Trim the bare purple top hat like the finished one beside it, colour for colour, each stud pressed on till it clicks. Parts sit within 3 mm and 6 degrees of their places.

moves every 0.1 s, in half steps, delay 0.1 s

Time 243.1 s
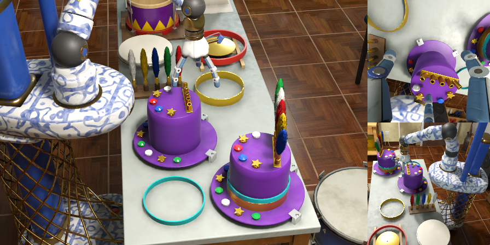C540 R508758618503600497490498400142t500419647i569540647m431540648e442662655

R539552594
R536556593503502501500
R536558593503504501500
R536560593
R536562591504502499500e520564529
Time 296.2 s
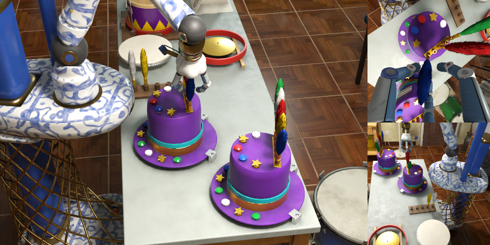C540 R503740580496594534585485551040t500472647i524514646m476514646e447644602

R500486496
R502468489
R503446480
R502426473
R496420484499506503500
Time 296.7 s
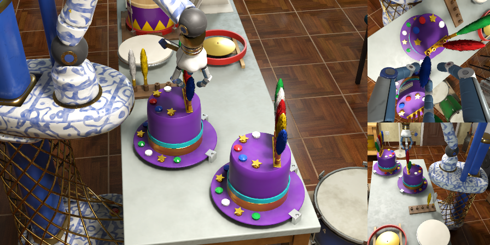C540 R503733578496594534585485551041t500471646i525514646m476514646e445643601

R486424508498514505500
R474448542495522508500
R463484570493530509500
R457512588491536510500
R454524591491538510500
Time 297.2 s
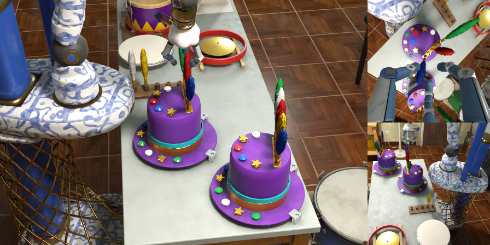C540 R498718584497595530592491538041t500471646i525514646m476514646e431638601

R453528589492536512500
R454532587492536512500
R456534586491538510500
R456536586492538507500
R454536587492538507500
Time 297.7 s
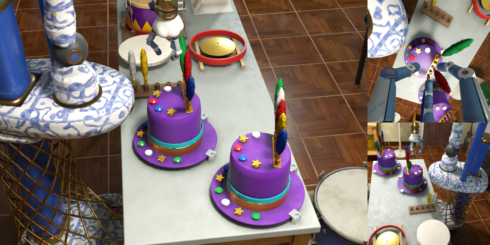C540 R486727607497597522600502505041t500471646i525514646m476514646e413636598

R456536586492538507500
R456538586492538507500
R459538587491538505500
R461538588493540505500
R462538590493540505500
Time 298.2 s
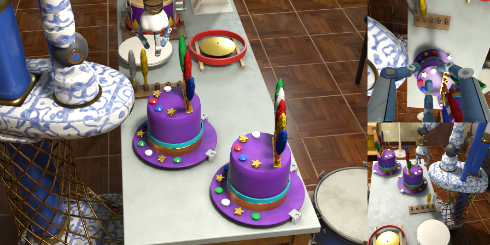C540 R474738632498599513594506467041t500471646i525514646m476514646e408636598

R465538591493538505500
R467538590493538503500
R469536591493540503500
R472536594493540503500
R474538594494538502500
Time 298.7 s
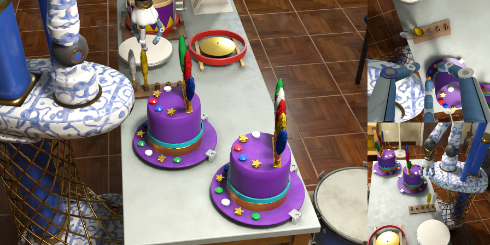C540 R466747653499600506579504439041t500471646i525514646m476514646e416636607

R475540591494536500500
R480540576496532500500
R487540550498522501500
R495530526500512500500e514512535
R499512509500504500500
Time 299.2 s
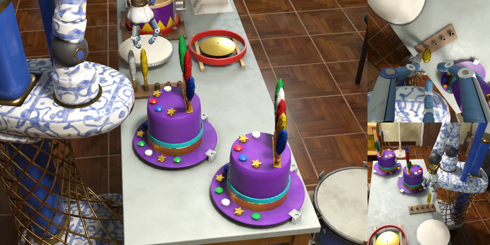C540 R460758675500600500557500418041t500471646i525514646m476514646e428640623

hold
hold
hold
R500516500
R500534500
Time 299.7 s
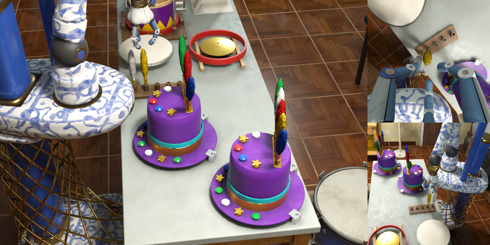C540 R460759675500600500556500417041t500471646i525514646m476514646e428641625

R502552499
R502560499
R501564497
R499562498
R500552500
